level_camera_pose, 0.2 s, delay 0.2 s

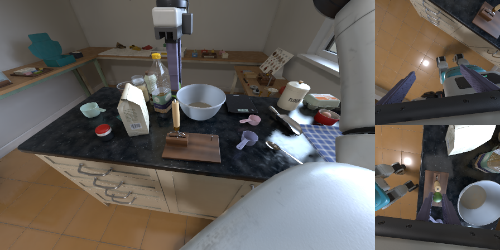R -34 159 368, 0 100 0, 14 0 99, 25. L -243 36 -23, 0 100 0, 85 0 53, 128. Base. Head -32 42. Camera 1348, 0 67 74, 100 0 0
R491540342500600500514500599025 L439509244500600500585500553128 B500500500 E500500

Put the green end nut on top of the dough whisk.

R490545342500600500513500599000 E501500
